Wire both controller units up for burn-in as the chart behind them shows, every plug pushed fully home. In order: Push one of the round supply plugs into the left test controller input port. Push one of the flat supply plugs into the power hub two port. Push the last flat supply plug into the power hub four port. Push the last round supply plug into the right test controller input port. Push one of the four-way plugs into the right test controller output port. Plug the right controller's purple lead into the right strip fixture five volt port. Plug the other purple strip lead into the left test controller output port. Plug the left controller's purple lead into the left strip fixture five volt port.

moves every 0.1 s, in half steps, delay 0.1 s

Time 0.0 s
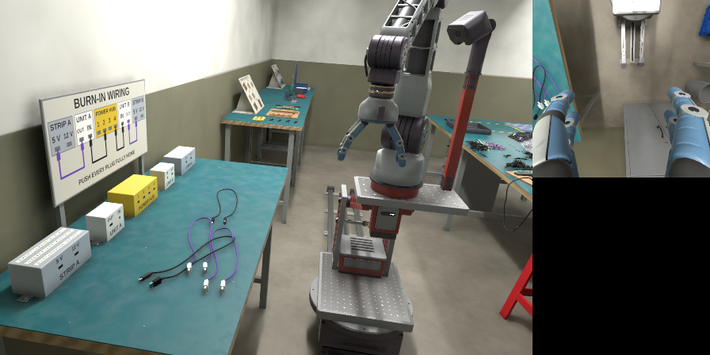C520 R572565485501600500599499484126t518426647i518574647m482574647r482426647e616458556

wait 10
B501500498
B503500492
B507500483
B511500474
B514500466
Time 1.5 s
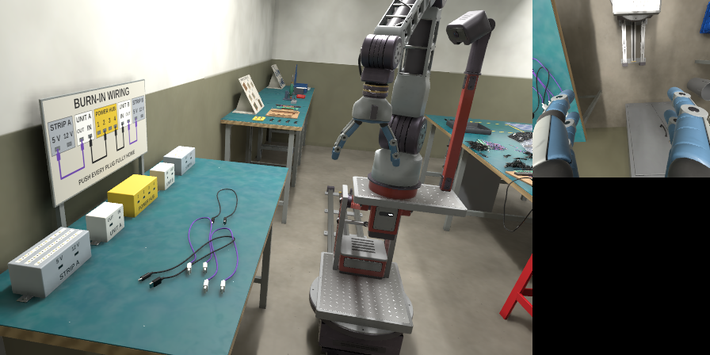C520 R567565485501600499598499480126t518426647i518574647m482574647r482426647e614458555

B517501458
B521502451
B525503444
B527504438
B530505432
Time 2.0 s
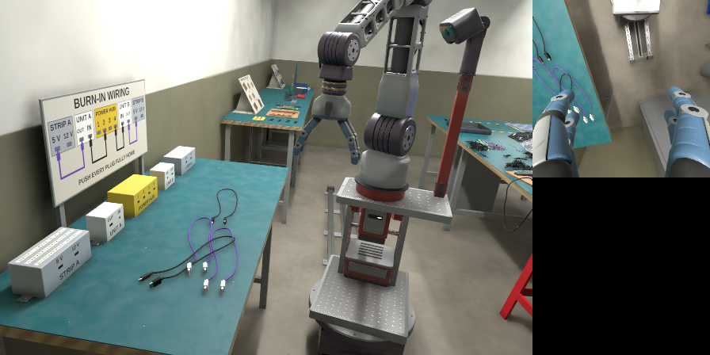C520 R540565487501600499593499463126t518426647i518574647m482574647r482426647e601458549

B532508428
B534511424
B535512421
B536515418
B535518418
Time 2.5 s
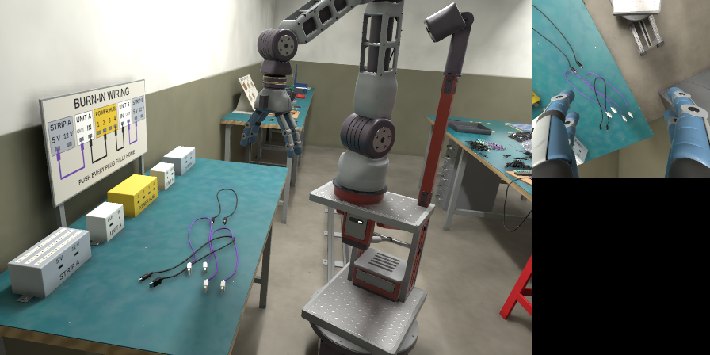C520 R504565499501600499579499439126t518426647i518574647m482574647r482426647e580458541

B535520417
B533522418
B530524419
B528524422
B525524425
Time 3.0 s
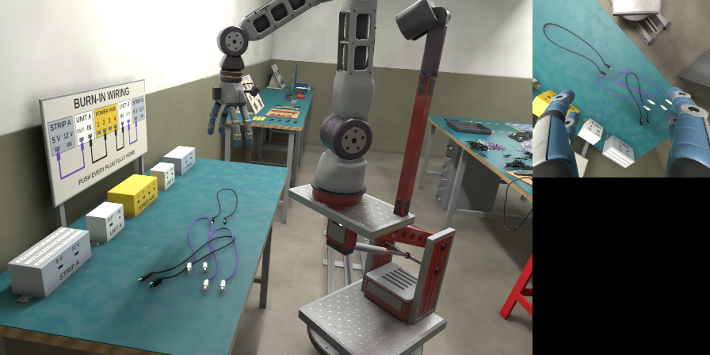C520 R476565519500600499557499418126t518426647i518574647m482574647r482426647e560458537

B522525429
B519523434
B516522440
B512520446
B510517453
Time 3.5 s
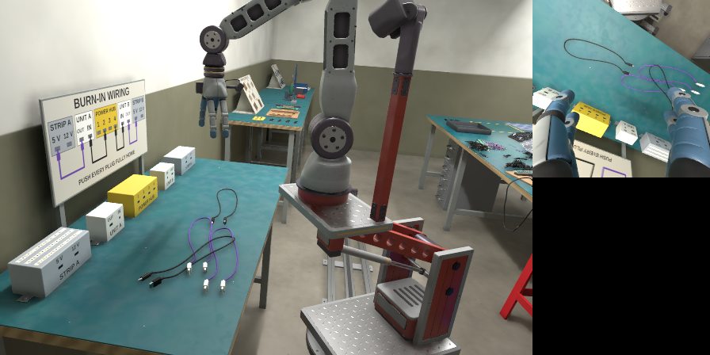C520 R464565541500600499534499406126t518426647i518574647m482574647r482426647e549458537

B508514460
B506512468
B504509477
B502505485
B501502493
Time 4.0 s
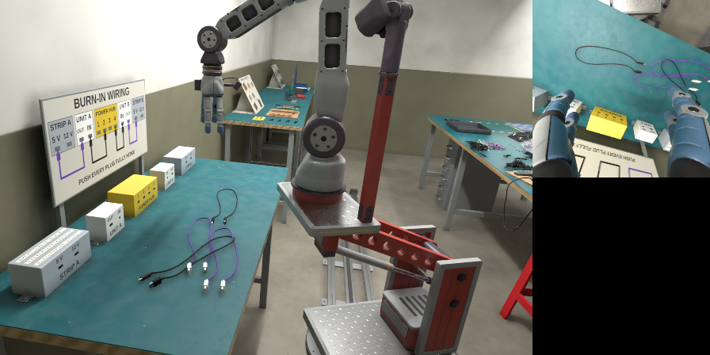C520 R461565553500600499522499403126t518426647i518574647m482574647r482426647e544458539

hold
hold
hold
R498514480500494500500t500501500i500499500m500499500r500501500
R496530459500488498500t500505500i500495500m500495500r500505500
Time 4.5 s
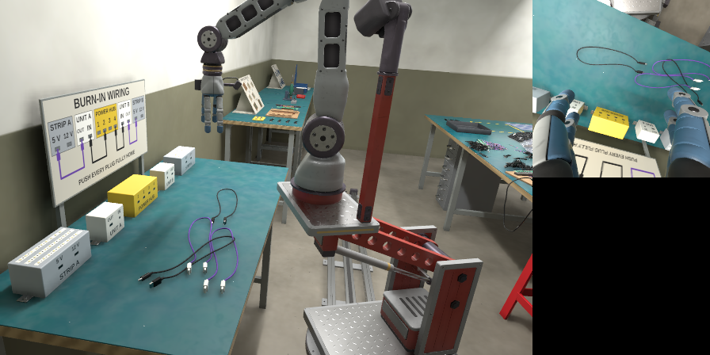C520 R461565553500600499522499402126t518426647i518574647m482574647r482426647e544458539

R493538447500486498500t500508500i500492500m500492500r500508500
R492540443500484498500t500510500i500490500m500490500r500510500
R492544441500482498500t500510500i500490500m500490500r500510500
R492544441500482498500t500508500i500490500m500490500r500510500
R494542441500484498500t500506500i500490500m500490500r500510500
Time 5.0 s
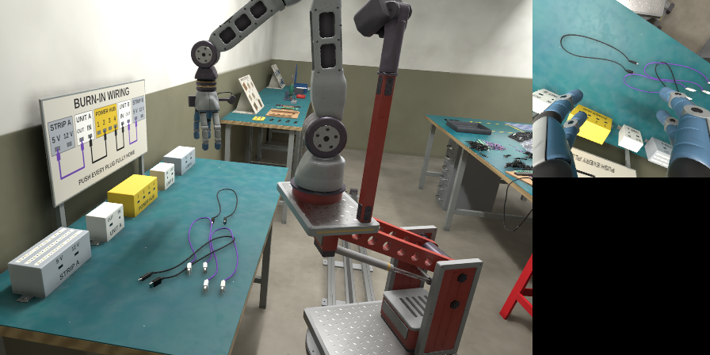C520 R459575540502600500535499406108t518438647i518562647m482562647r482438647e537459539

R492542439500484498500t500505500i500489500m500489500r500511500
R492542439500482498500t500506500i500489500m500489500r500511500
R492544441500482498500t500507500i500489497m500489497r500511497
R492544441500484498500t500508500i500489492m500489492r500511492
R492542441500484498500t500508499i500489488m500489488r500511488
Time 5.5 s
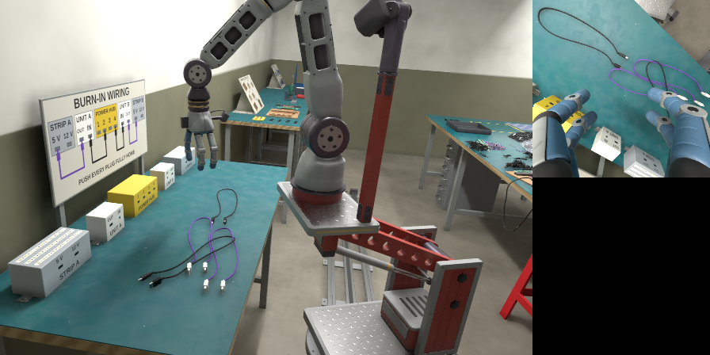C520 R458587524504600502549500413081t518448647i518546646m482546646r482454646e525461534

R492542439500482500500t500508496i500490487m500490487r500510487
R492542439500482500500t500508492i500491491m500491491r500509491
R492542441500484498500t500509489i500491495m500491495r500509495
R492542441500484498500t500509488i500490499m500490499r500510499
R492544441500482498500t500510492i500495500m500495500r500505500
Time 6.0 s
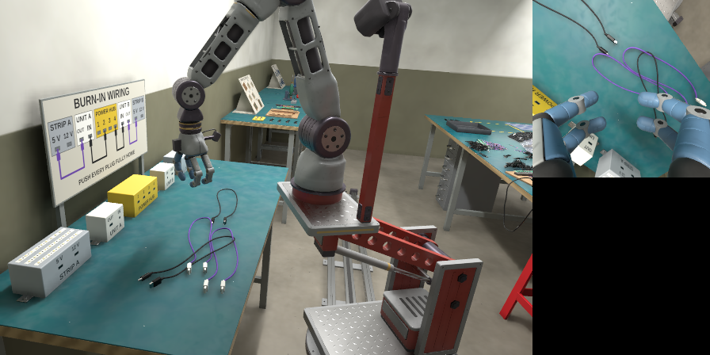C520 R455600506505600504564500423047t518464637i518527631m482527631r482473631e512466526

R492542439500482500500t500508496i500495500m500495500r500505500
R490542439500484500500t500507499i500496500m500496500r500504500
R492542439500484498500t500506500r500504500
R492546441502484498500t500506500
R492546443502484498500t500502499i500498499m500498499r500502499
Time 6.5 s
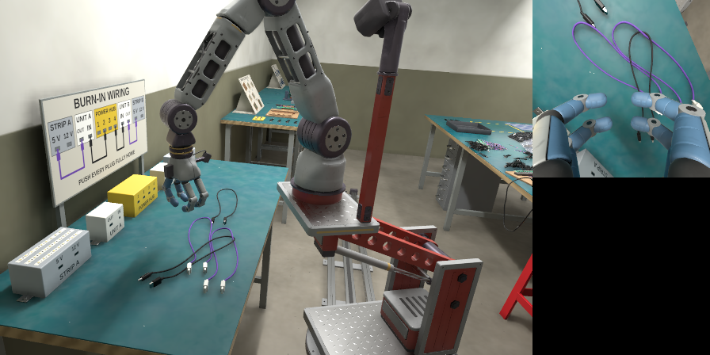C520 R453612489506600507575500434028t518476631i518520631m482520631r482480631e501473514

R491550445500486500500t500505497i500492496m500492496r500507496
R493554449500488500500t500502500i500499500m500499500r500501500
R495556453500492500500t500502500i500498500m500498500r500502500
R494558459498494500500t500500501i500504502m500504502r500497502
R495548467
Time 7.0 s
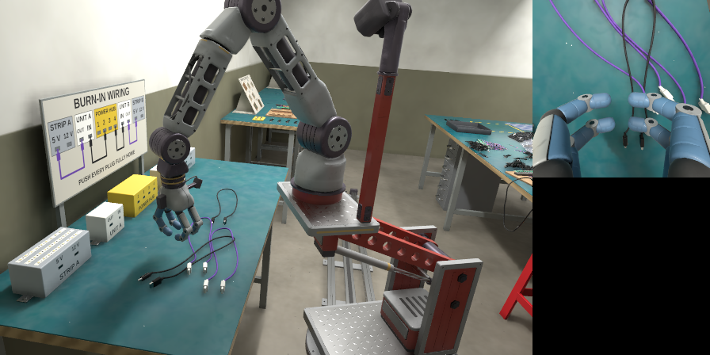C520 R451626475506599509582500443020t518481630i518517630m482517630r482484630e492483501

R498536478500498500500
R499518488i500501500m500501500
Rr500499500
hold
hold
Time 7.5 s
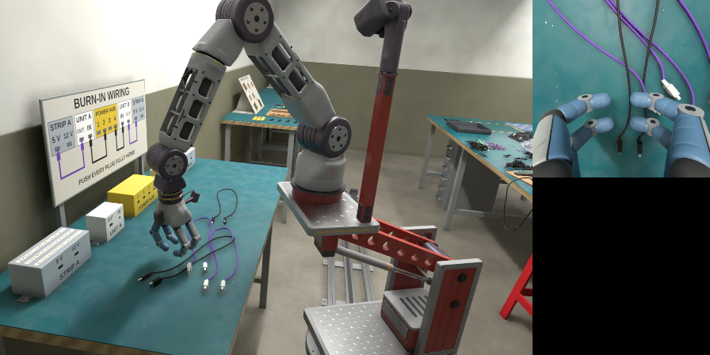C520 R451633471506599509583500444023t518480630i518519630m482519630r482481631e487489495

R496504480498500498500
R492508457498498496500
R490512443496498496500
R488514439497500494500
R488514437497500494500
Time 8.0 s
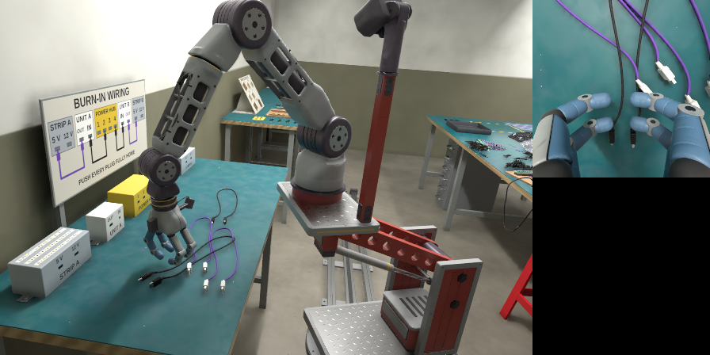C520 R449634462509599507583497444023t518480630i518519630m482519630r482481631e486493491

R490516439497498494500
R492522455
R497528472498500498500
R506518482
R513508489
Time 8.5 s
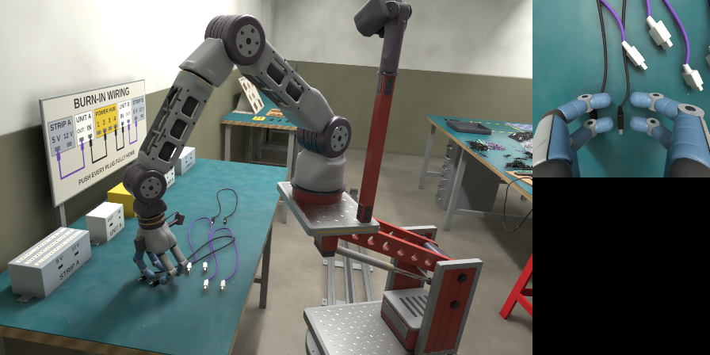C520 R447640450513599505583492445023t518480630i518519630m482519630r482481631e483501484

R517500490
R517500488
R519498488
R517498488
R513490491502500502500
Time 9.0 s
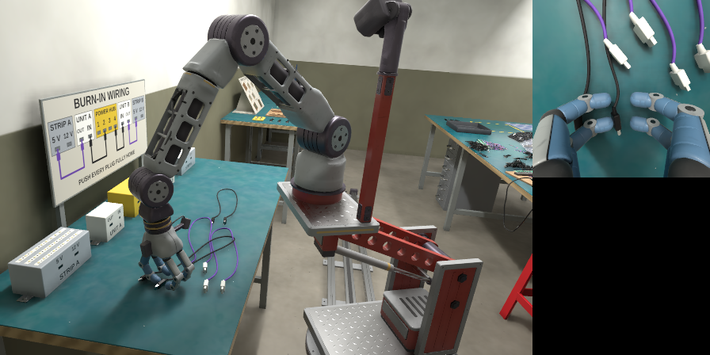C520 R452640447513599505583492445023t518480630i518519630m482519630r482481630e485501482

R502484498504502504500
R489480509504508504500
R474482520502516504500
R457488532501526506500
R446498541501534506500
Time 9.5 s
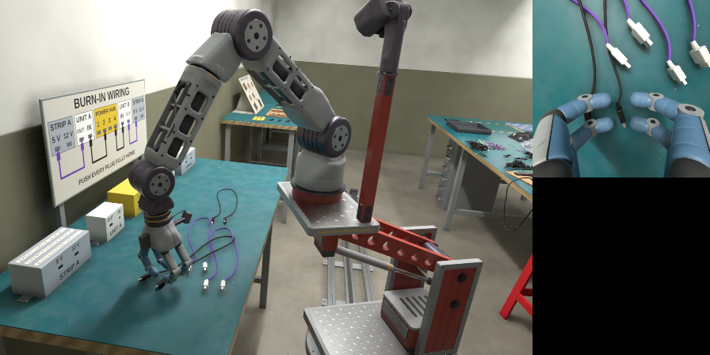C520 R449636449509599506578496438023t518480630i518519630m482519630r482481630e487498483

R452504535502530504500
R465506525502522504500
R481504514502512502500
hold
hold
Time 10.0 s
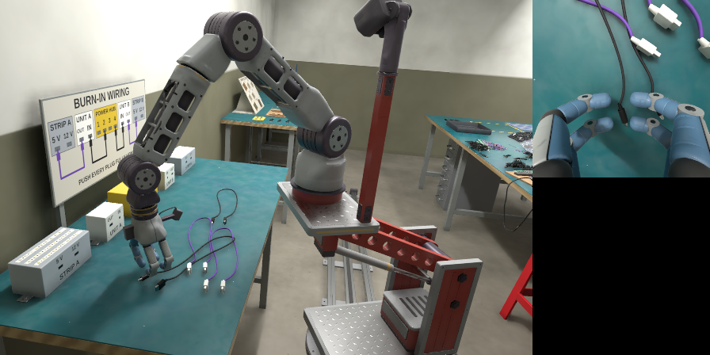C520 R440637456508600506564500423023t518480630i518519630m482519630r482481630e482500488

hold
R504514498
R504528498502502500500
R502532498
R502524500500500500500
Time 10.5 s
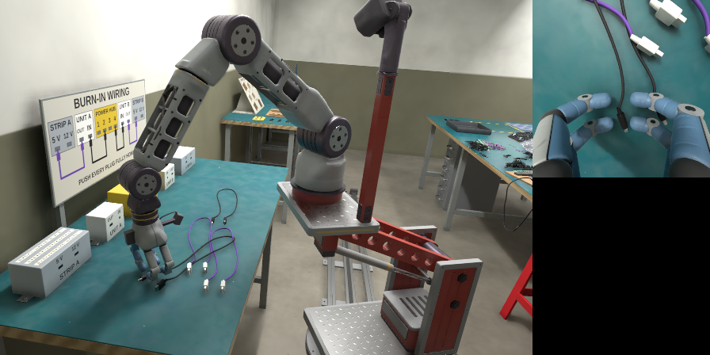C520 R440640456508599507563500423023t518480630i518519630m482519630r482481630e481501487

R500512500
hold
R500504500m500500501
hold
Rt500502500i500499500m500499501r500501501
Rt500505500i500495500m500496501r500504501
hold
Rt500504500i500495500m500496500r500504500
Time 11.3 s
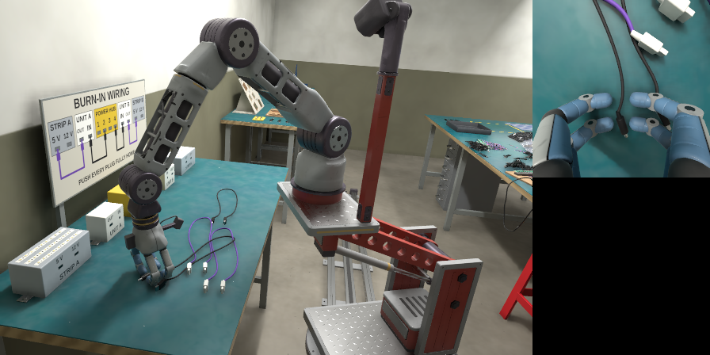C520 R440642455507600506564500423019t518483630i518518630m482518630r482482630e480503486

Rt500503500i500495500m500496500r500505500
Rt500503500i500495500m500496500
Rt500503500i500495500m500496501r500504501
Rt500503500i500495500m500501501r500499501
Rt500504500i500495500
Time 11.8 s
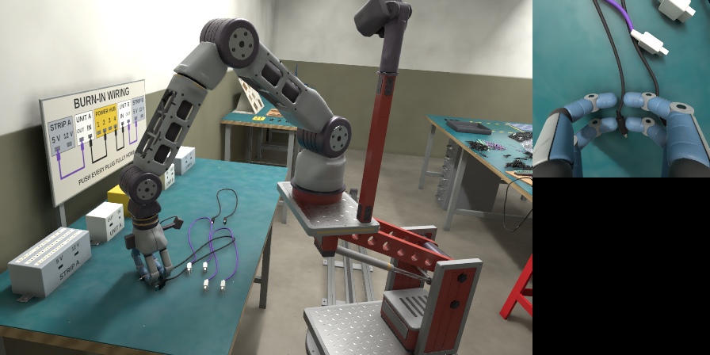C520 R440642455507600506564500423006t518488630i518510630m482513630r482487630e480503486

Rt500504500i500495500
Rt500504500i500495500
Rt500504500i500495500
Rt500505500i500494499
Rt500501499i500498499
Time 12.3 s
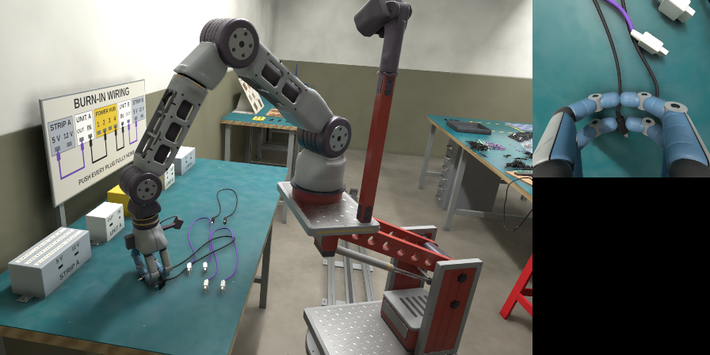C520 R440642455507600506564500423000t518492632i518506632m482513630r482487630e480503486

Rt500508494i500487491m500490495r500510495
Rt500515488i500477482m500480488r500520488
Rt500520483i500471474m500474481r500526481
Rt500519484i500472475m500476483r500525482
Rm500477484
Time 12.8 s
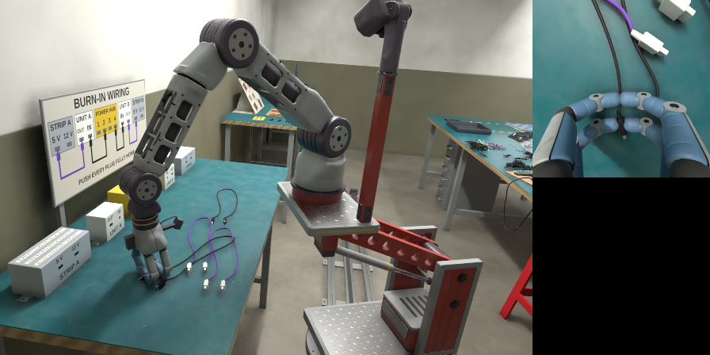C520 R440643455508600506564500423000t518493632i518506632m482510628r482489629e480503486

Rr500525483
hold
hold
Rt500519484
Ri500471475
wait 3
R500474504
R499444512500504500500
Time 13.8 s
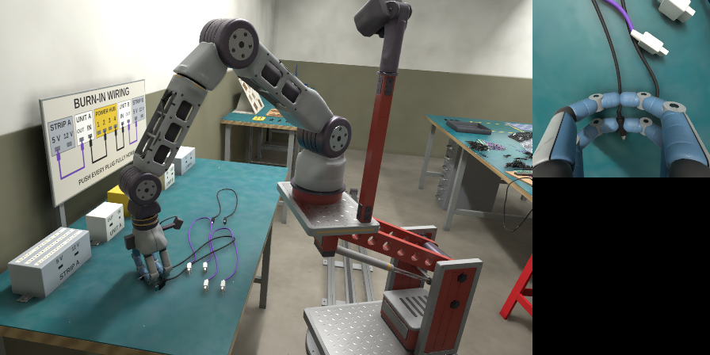C520 R440643455508599507564500423000t518493632i518506632m482510628r482489629e480503486

R490424539500514502500
R483426573500526500500t500520484
R476442596500546500500
R473468606500564500500
R473488610500574500500r500525482
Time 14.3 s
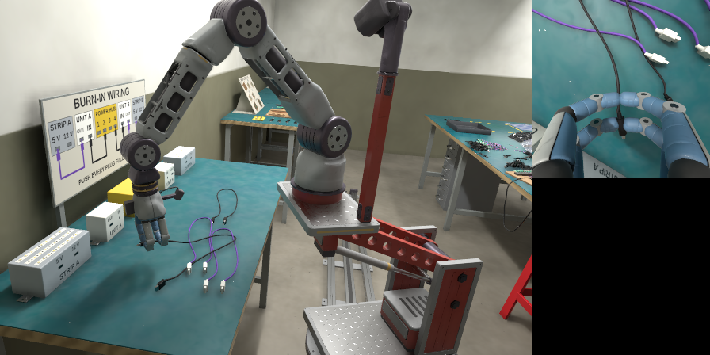C520 R438627467508600505552500414000t518493632i518505632m482510628r482489629e484491499

R473500610500576500500
R469518607500568500500
R466532603500554500500
R456538582500534500500
R444534557502516500500
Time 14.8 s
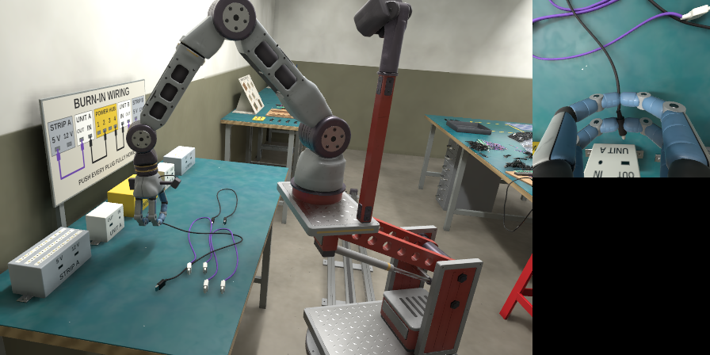C520 R429628499510600498485499401000t518493632i518506632m482510628r482489629e477489517

R445522531
R456508514
R476502504
hold
hold
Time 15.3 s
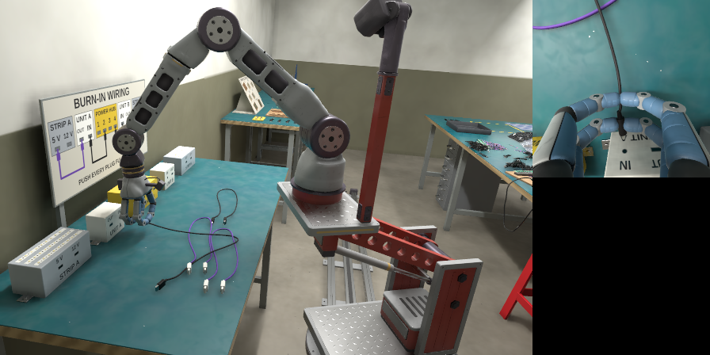C520 R417633507510600498478500402000t518493632i518506632m482510628r482489629e469497521

hold
hold
hold
hold
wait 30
R488496503497498490500
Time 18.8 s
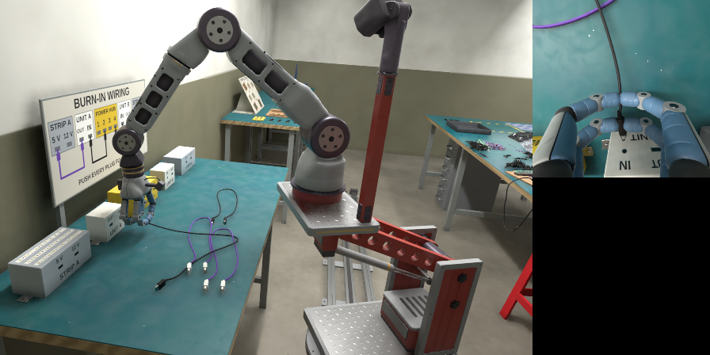C520 R417633507509600498478500402000t518493632i518506632m482510628r482489629e469497521

R477494508496498481500
R481498506497498486500
hold
hold
hold
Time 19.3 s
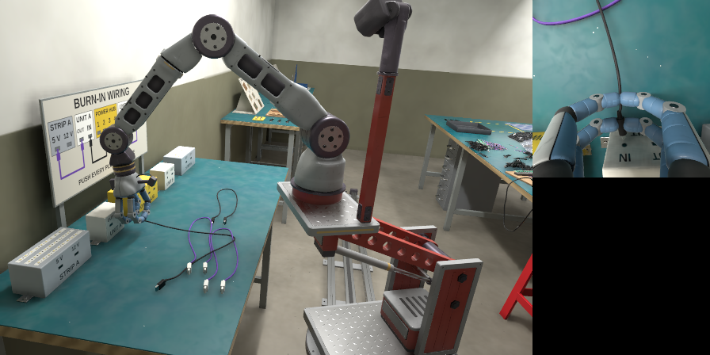C520 R414632508518598496480500402000t518493632i518506632m482510628r482489629e466501523

R496502502
R490502501
R488502501
R490500501
R490500501
R492500501
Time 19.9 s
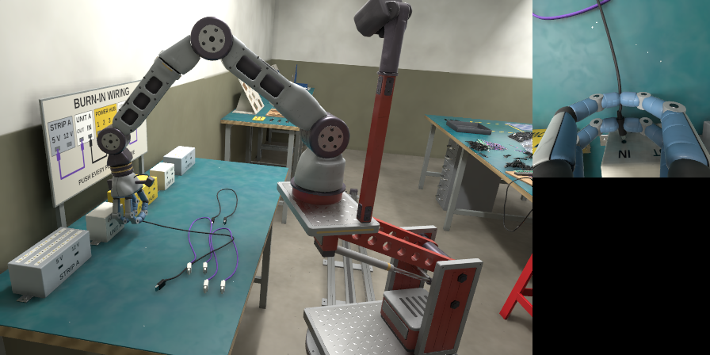C520 R412633508519598496480500402000t518493632i518506632m482510628r482489629e464502523

R492500501
R490500499
hold
Rm500477484
hold
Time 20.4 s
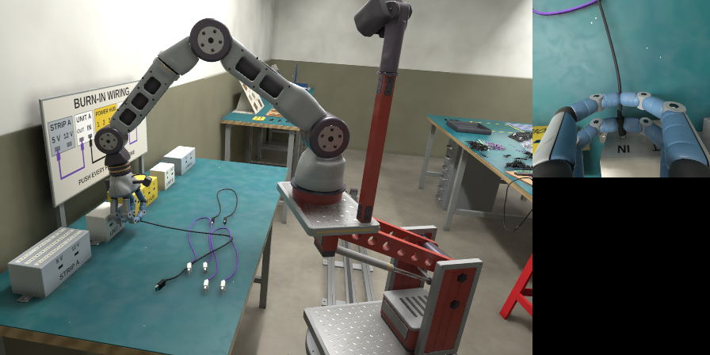C520 R411633508519598496480500402000t518493632i518506632m482510628r482489629e464503523

hold
R494500499
hold
R496500500
R500500500
hold
R500502498
hold
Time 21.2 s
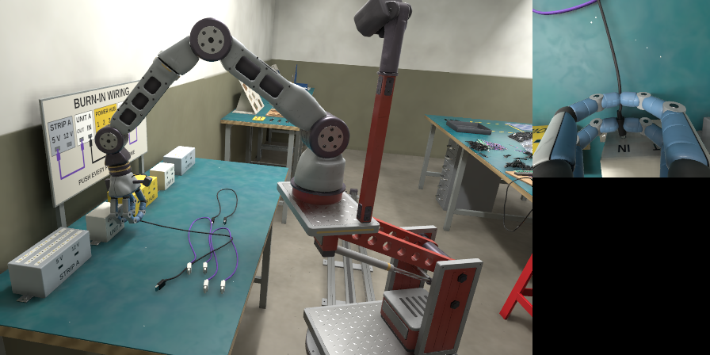C520 R410633508518598496480500402000t518493632i518506632m482510628r482489629e464503523

R498500498
R496498500
hold
R494500501
R494500499
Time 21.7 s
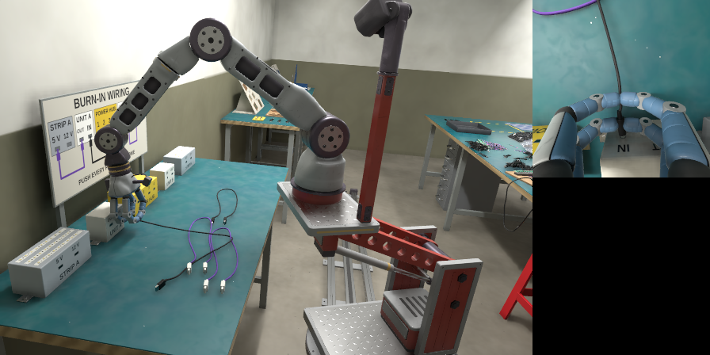C520 R410632508518598496480500402000t518493632i518506632m482510628r482489629e464503523

R496500498500500502500
R498498500
R498496502
R496498502
hold
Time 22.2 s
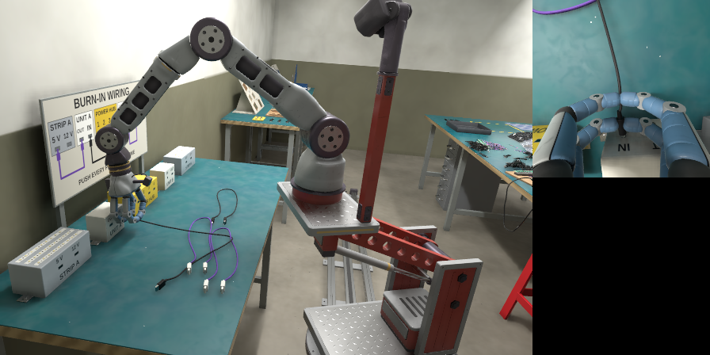C520 R410632508518598496480500402000t518493632i518506632m482510628r482489629e464502523

R494498501
R494498499
R496500502
R498498502
hold
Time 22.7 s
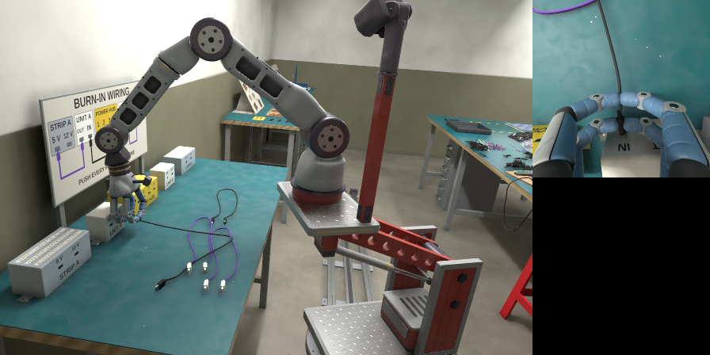C520 R410632508518598496480500402000t518493632i518506632m482510628r482489629e464503523

R496498502
R494498501
hold
R492498501500498498500
hold
R490500503498498498500
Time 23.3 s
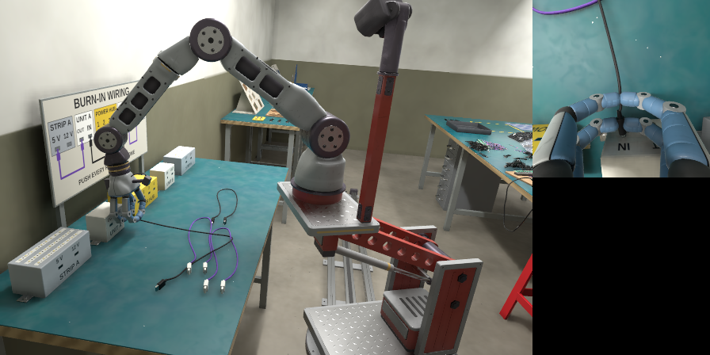C520 R410632508519598497481500402000t518493632i518506632m482510628r482489629e464503523

R490500503498498498500
R488500501500498498500
hold
R490498501500498502500
R492498501500498502500
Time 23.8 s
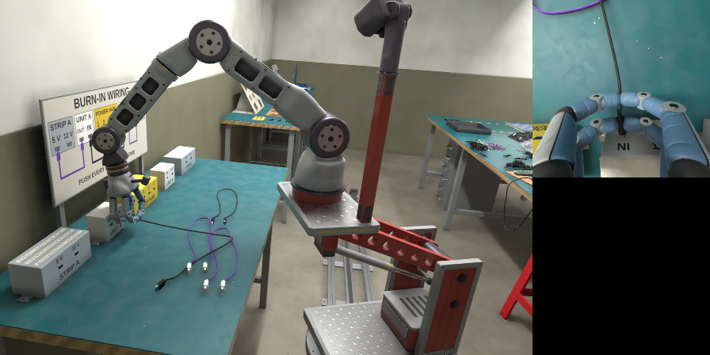C520 R410632508521598497482500402000t518493632i518506633m482510628r482489629e463504523

R494498501
hold
hold
R496500500
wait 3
R498500500
hold
hold
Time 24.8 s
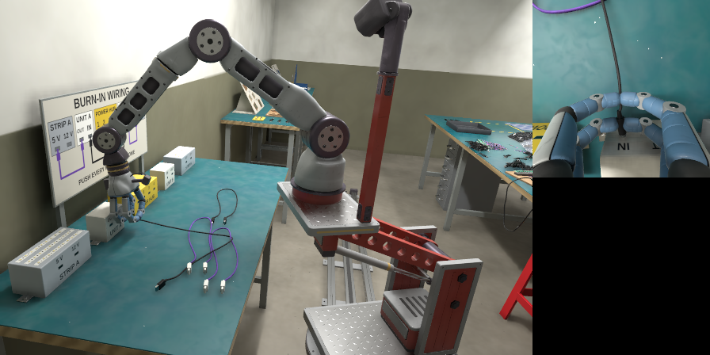C520 R410632508520598497483500401000t518493632i518506633m482510628r482489629e463503523

R500498498
R500498500
R502498500
R504500502
R502500502
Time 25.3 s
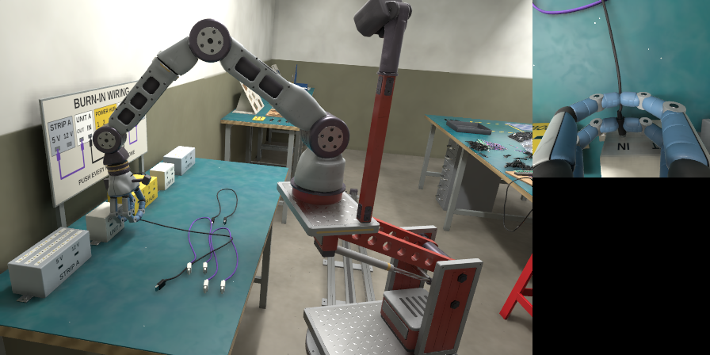C520 R410632508520598497483500401000t518493632i518506633m482510628r482489629e464503523

R498500502
R494500501
R492500501
R492500503
R494500503
